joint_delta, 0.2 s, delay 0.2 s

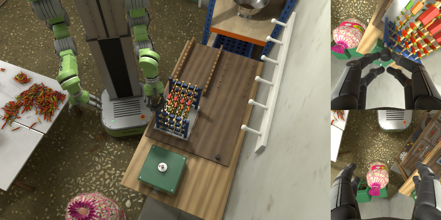R joints -11 -30 91 57 105 165 26, 441 -127 255, 0 0 -100, 0 100 0, 126, tips 18 -74 147, 18 74 147, -18 74 147, -18 -74 147. L joints 3 -16 57 96 121 145 33, 514 226 293, 42 4 -91, -9 100 0, 19, tips 18 17 147, 18 -18 147, -18 -10 144, -18 10 145. Torso joints 804. Base. Camera 1084 187 1373, -45 6 -89, 15 99 -1

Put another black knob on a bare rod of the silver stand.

R500500501499500500500500r500500500 L501489478506544443542485t500495499i500507498m500500500r500500500 B500500500
